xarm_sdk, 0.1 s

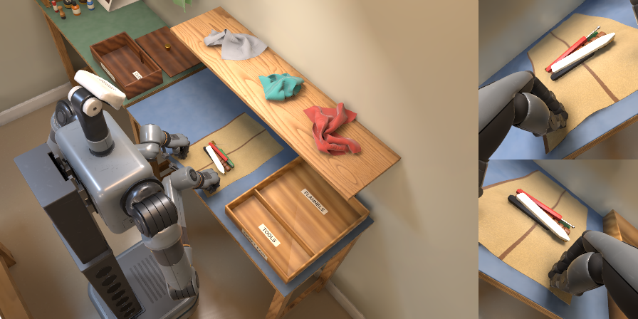R 366 -37 858, 1 5 -100, 100 -1 1, 0, tips 16 42 124, 24 50 125, 6 48 125, -13 47 121. L 370 139 858, 1 -6 -100, -100 1 -1, 0, tips 15 -42 124, 24 -49 124, 6 -49 125, -13 -47 121. Base. Camera -111 -728 2259, 39 42 -82, 78 -62 5
right.set_servo_cartesian([365.8, -36.9, 857.6, 179.7, -3.0, 89.4])
right.set_gripper_position(0)
right.move_thumb(16.2, 42.1, 123.7)
right.move_index(23.7, 50.1, 124.8)
right.move_middle(5.6, 47.9, 125.1)
right.move_ring(-12.6, 47.4, 121.1)
left.set_servo_cartesian([370.4, 138.7, 857.8, -179.5, -3.5, -90.5])
left.set_gripper_position(0)
left.move_thumb(15.4, -42.2, 123.6)
left.move_index(23.7, -49.5, 124.5)
left.move_middle(5.6, -48.9, 125.2)
left.move_ring(-12.6, -47.5, 121.3)
base.move(0.0, 0.0, 0.0)

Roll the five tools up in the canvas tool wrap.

right.set_servo_cartesian([358.5, -36.7, 855.5, 179.9, -2.9, 89.3])
right.move_thumb(19.7, 62.4, 115.6)
right.move_index(22.8, 37.4, 120.0)
right.move_middle(5.6, 41.1, 122.0)
right.move_ring(-12.3, 47.9, 120.8)
left.set_servo_cartesian([363.1, 138.9, 855.7, -179.8, -3.5, -90.4])
left.move_thumb(19.1, -62.9, 114.8)
left.move_index(22.7, -36.3, 118.5)
left.move_middle(5.6, -41.6, 121.4)
left.move_ring(-12.2, -48.3, 121.3)
